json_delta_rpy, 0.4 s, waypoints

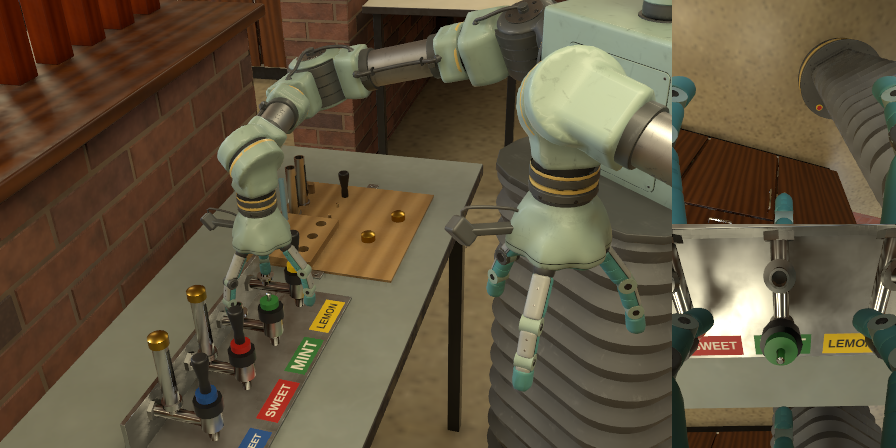R 480 -314 120, 0 0 -100, -99 -17 0, 121, tips 0 -69 149, 59 34 149, -59 34 149. L 399 214 354, 0 0 -100, 0 -100 0, 142, tips 0 82 147, 71 -41 147, -71 -41 147. Base. Camera 862 665 849, -40 -76 -51, -87 50 -6

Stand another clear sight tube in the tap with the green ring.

{"right": {"position": {"x": -0.1, "y": 0.1, "z": 0.0}, "grip": 1.00, "thumb": {"thumb_x": 0.0, "thumb_y": -11.9, "thumb_z": -2.1}, "index": {"index_x": 11.6, "index_y": 6.8, "index_z": -2.2}, "middle": {"middle_x": -11.6, "middle_y": 6.8, "middle_z": -2.2}}, "left": {"position": {"x": -0.1, "y": -0.7, "z": 0.1}, "rotation": {"roll": 0.0, "pitch": -0.1, "yaw": 0.0}}, "base": {"forward": 0.0, "left": 0.1, "turn_left": 0.0}}
